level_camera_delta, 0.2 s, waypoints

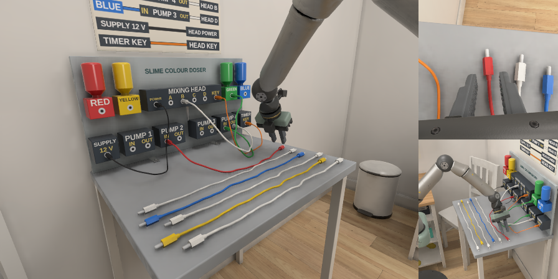R 246 239 780, 36 84 41, 75 0 -66, 26. Camera 287, -1 28 96, 100 4 0

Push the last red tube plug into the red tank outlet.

R506515508
